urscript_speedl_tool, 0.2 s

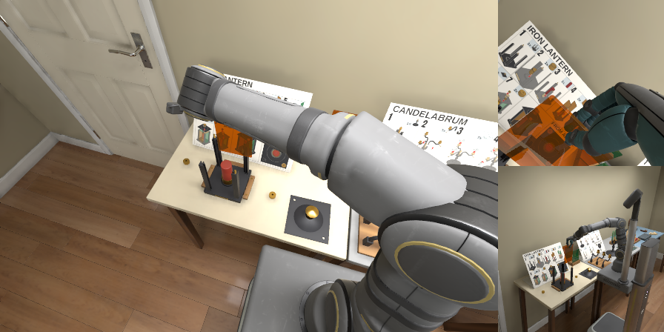R -37 386 396, 4 99 12, 29 -13 95, 0, tips 13 34 104, 21 44 106, 6 45 105. Base. Head 16 56. Camera 748, 0 83 56, 100 0 0

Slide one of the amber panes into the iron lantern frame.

speedl(in_tool([0.112, -0.092, 0.049, 0.00, 0.00, 0.00]), a=5)
rq_move(255)
set_thumb([0.000, 0.000, 0.000])
set_index([0.000, 0.000, 0.000])
set_middle([0.000, 0.000, 0.000])
set_base([0.000, 0.000, 0.00])
set_head([0.00, 0.00])
